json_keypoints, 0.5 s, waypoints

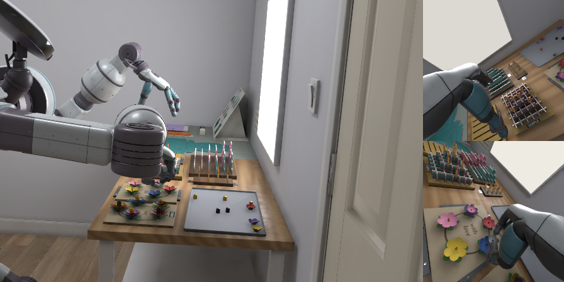R 564 210 53, 0 1 -100, 75 66 1, 11, tips 24 34 133, 26 78 135, 8 54 88. L 501 623 242, 0 0 -100, -100 0 0, 119, tips 21 14 152, 30 -130 154, 6 -130 154. Camera 742 -1548 538, -1 98 -18, 100 2 7
{"right": {"points": [563.6, 209.0, 173.2, 552.4, 199.4, 53.1, 575.7, 220.0, 53.3], "thumb": [24.3, 34.5, 133.3], "index": [26.2, 77.8, 135.2], "middle": [8.3, 54.1, 88.3]}, "left": {"points": [500.6, 622.9, 362.4, 431.1, 622.8, 242.4, 570.1, 622.8, 242.4], "thumb": [21.4, 13.5, 151.9], "index": [29.9, -129.6, 153.6], "middle": [5.8, -130.1, 154.5]}}

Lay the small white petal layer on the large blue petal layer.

{"right": {"points": [554.7, 208.0, 164.7, 542.7, 198.2, 44.7, 565.8, 218.8, 44.7], "thumb": [24.2, 35.0, 132.9], "index": [26.1, 76.8, 134.9], "middle": [8.2, 54.2, 88.2]}, "left": {"points": [501.0, 622.7, 362.0, 431.5, 622.8, 242.0, 570.5, 622.5, 241.9]}}
